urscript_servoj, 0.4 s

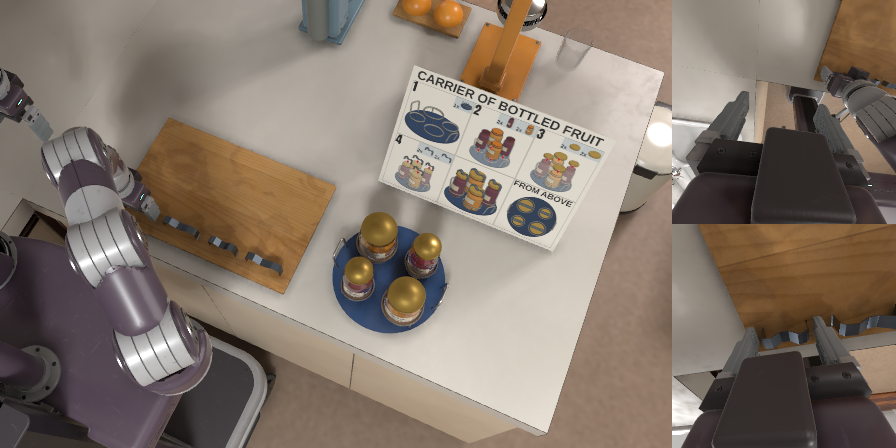R joints -50 54 31 74 -5 19 56, 335 131 934, 3 -1 -100, -1 -100 1, 78. L joints 23 3 26 117 0 34 -23, 332 305 1183, 0 0 -100, 0 -100 0, 94. Torso joints 907. Base. Camera -11 -515 2330, 33 15 -93, 41 -91 0
servoj([-0.8772, 0.9498, 0.5470, 1.2892, -0.0944, 0.3386, 0.9715]) # right
rq_move(42) # right
servoj([0.4001, 0.0492, 0.4490, 2.0472, -0.0003, 0.5969, -0.3999]) # left
rq_move(0) # left
set_torso([0.907])
set_base([0.000, 0.000, 0.0000])

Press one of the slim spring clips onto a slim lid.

servoj([-0.8786, 0.9435, 0.5526, 1.2945, -0.1084, 0.3292, 0.9861]) # right
rq_move(111) # right
